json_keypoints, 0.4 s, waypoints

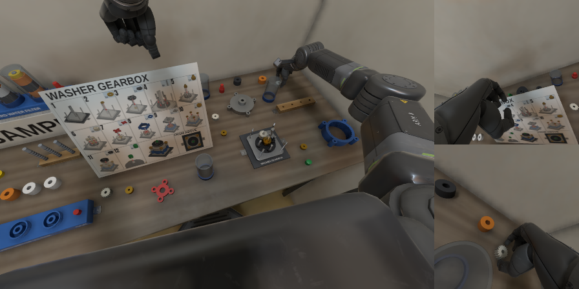R 655 -454 26, -1 -7 -100, 100 -5 0, 22, tips 15 21 125, 15 73 126, 6 43 74, -10 40 66, -21 39 60. L 458 57 343, 0 -1 -100, -91 -42 0, 6, tips 17 -32 106, 18 -62 108, 6 -44 75, -10 -40 66, -22 -39 59. Base. Head -12 59. Camera 72 -16 565, 48 -11 -87, -21 -98 0
{"right": {"points": [655.7, -445.7, 146.0, 633.8, -452.9, 26.3, 676.1, -455.0, 26.2], "thumb": [14.5, 20.8, 124.6], "index": [15.0, 73.0, 125.7], "middle": [6.0, 43.2, 73.8], "ring": [-10.1, 40.1, 66.0], "little": [-21.0, 38.8, 59.8]}, "left": {"points": [457.6, 57.5, 463.1, 446.2, 51.2, 343.2, 469.5, 62.1, 343.1], "thumb": [17.3, -32.3, 106.5], "index": [18.0, -62.3, 107.8], "middle": [6.3, -43.6, 74.5], "ring": [-10.1, -40.1, 66.2], "little": [-21.7, -38.9, 59.4]}, "base": [0.0, 0.0, 0.000], "head": [-0.208, 1.027]}

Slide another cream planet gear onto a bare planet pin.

{"right": {"points": [655.0, -445.3, 139.1, 633.2, -452.5, 19.4, 675.5, -454.6, 19.4], "thumb": [14.6, 20.7, 124.6], "index": [14.9, 71.8, 125.7], "middle": [5.8, 43.7, 73.3], "ring": [-10.1, 40.1, 65.9], "little": [-20.6, 38.7, 60.0]}, "left": {"points": [457.6, 57.4, 463.1, 446.2, 51.2, 343.2, 469.4, 62.0, 343.1], "thumb": [17.3, -32.1, 106.6], "index": [18.0, -62.4, 107.8], "middle": [6.3, -43.3, 74.1], "ring": [-10.1, -40.2, 66.4], "little": [-20.8, -38.8, 59.3]}, "base": [-0.1, 0.0, 0.000]}
